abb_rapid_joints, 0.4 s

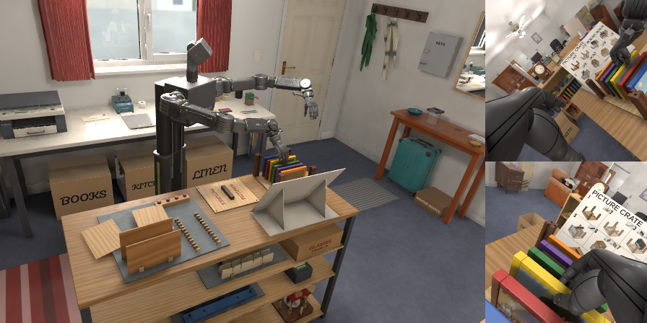R joints 84 -7 -99 59 49 -73 104, 627 107 156, 9 17 -98, 91 -41 1, 9, tips 12 28 104, 17 50 105, 4 50 105, -11 49 102, -23 48 92. L joints 98 59 -93 52 131 -66 -59, 623 425 316, 15 -15 -98, -69 69 -21, 81, tips 13 10 103, 18 -89 104, 3 -90 105, -11 -90 102, -24 -88 86. Torso joints 825. Base. Camera 1238 -1546 1079, -41 77 -48, 86 51 9
T_ROB_R: MoveAbsJ [83.5,-6.6,-99.3,58.6,48.9,-72.7,103.9], vmax, fine, tool0;
T_ROB_R: g_MoveTo 9.3;
T_ROB_R: Set_thumb [12.5,28.2,104.3];
T_ROB_R: Set_index [17.5,50.4,105.0];
T_ROB_R: Set_middle [3.6,49.9,105.4];
T_ROB_R: Set_ring [-10.5,49.1,102.1];
T_ROB_R: Set_little [-23.2,48.1,91.6];
T_ROB_L: MoveAbsJ [97.7,59.4,-92.7,52.3,131.3,-66.2,-59.3], vmax, fine, tool0;
T_ROB_L: g_MoveTo 80.6;
T_ROB_L: Set_thumb [12.7,10.3,103.3];
T_ROB_L: Set_index [17.7,-89.0,104.3];
T_ROB_L: Set_middle [3.4,-89.5,105.3];
T_ROB_L: Set_ring [-10.6,-90.1,102.1];
T_ROB_L: Set_little [-23.7,-87.9,85.8];
Set_torso [824.9];
Set_base [0.0,0.0,0.0];

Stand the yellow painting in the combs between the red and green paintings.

T_ROB_R: MoveAbsJ [81.7,-6.6,-97.5,58.2,46.2,-73.1,103.3], vmax, fine, tool0;
T_ROB_R: g_MoveTo 0.0;
T_ROB_R: Set_thumb [12.1,43.2,99.2];
T_ROB_R: Set_index [17.1,43.3,103.0];
T_ROB_R: Set_middle [3.2,46.4,104.0];
T_ROB_R: Set_ring [-10.1,47.6,101.3];
T_ROB_R: Set_little [-23.1,47.7,91.5];
T_ROB_L: MoveAbsJ [97.7,59.4,-92.7,52.4,131.3,-66.2,-59.3], vmax, fine, tool0;
